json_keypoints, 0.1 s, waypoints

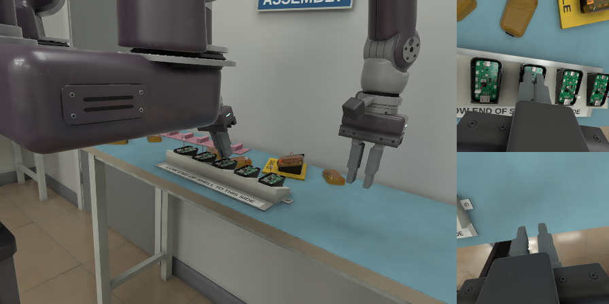R 372 -343 116, 0 1 -100, 1 -100 -1, 18. L 417 3 70, 34 -18 -92, -3 -98 18, 5. Base. Camera -181 -448 302, 77 57 -30, 61 -79 8
{"right": {"points": [373.0, -343.7, 236.5, 372.3, -323.7, 116.6, 372.6, -361.8, 116.3]}, "left": {"points": [376.1, 24.2, 180.4, 416.8, -9.6, 72.0, 417.7, 15.0, 67.6]}, "base": [0.0, 0.0, 0.000]}

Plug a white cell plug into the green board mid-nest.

{"right": {"points": [373.8, -343.1, 236.2, 372.8, -323.8, 116.2, 373.1, -361.9, 116.2]}, "left": {"points": [390.0, 16.2, 184.1, 418.2, -8.6, 69.7, 418.6, 11.6, 67.2]}, "base": [0.6, 0.1, 0.000]}
